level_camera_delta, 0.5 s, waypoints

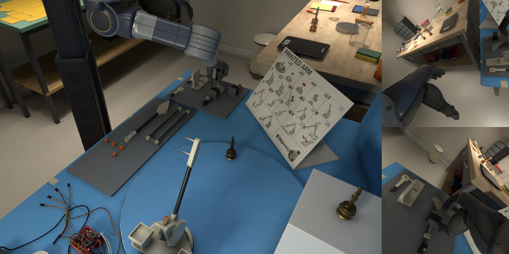R 103 720 1174, 0 100 -1, 62 1 79, 37, tips 15 24 124, 23 76 125, 6 76 124, -10 40 65, -21 39 59. L -63 564 1525, 0 100 0, -100 0 -8, 96, tips 15 12 123, 21 -106 124, 4 -106 125, -13 -107 122, -28 -104 102. Base. Camera 816, 0 65 76, 100 1 0

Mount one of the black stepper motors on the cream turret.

R500515503501498500513t500491501i501504500m500504501r500501501l501500501 L500500500 B500500500
